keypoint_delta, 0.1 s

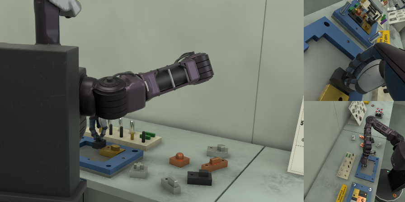R -173 480 1351, -1 100 1, -85 -1 53, 7, tips 12 26 104, 20 45 105, 5 46 105, -8 35 47, -18 35 42. Base. Camera 1371, 1 25 97, 100 -3 0

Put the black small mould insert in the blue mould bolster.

R500504500493500505505501497t502515495i498492497m500492496r500500500l500500500 B500500500
